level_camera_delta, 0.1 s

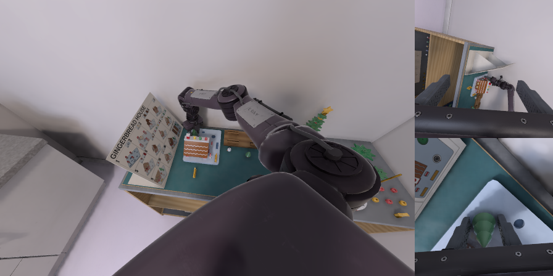R -81 676 562, 0 100 0, 79 0 62, 44. L -474 350 -180, 4 50 87, -10 -86 50, 110. Base. Head -38 52. Camera 714, 0 79 61, 100 0 0

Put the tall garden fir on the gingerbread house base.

R500500500500500500502 L500500500 B500500500
